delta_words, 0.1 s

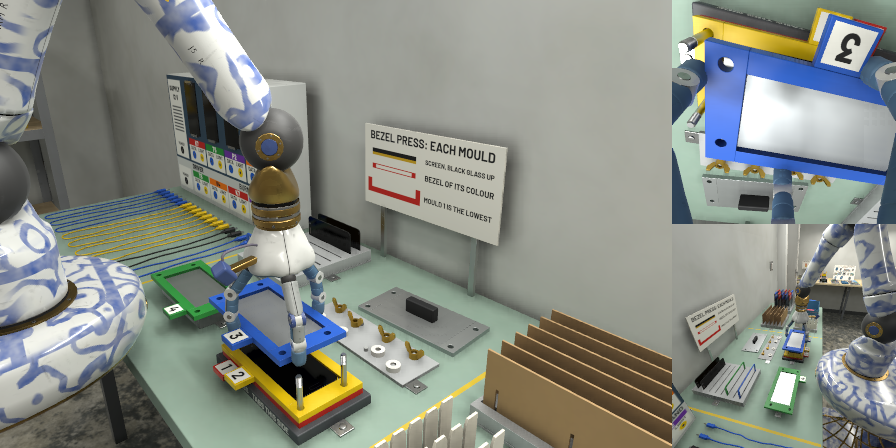R -79 370 595, 0 100 1, -37 -1 93, 118, tips 0 -66 149, 59 32 148, -60 33 148. Base. Camera 473, -1 35 94, 100 2 0

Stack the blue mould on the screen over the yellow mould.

R right 8 up 1 near 9 tipaway 0 close 15t500513501i476491501m524491501 B500500500
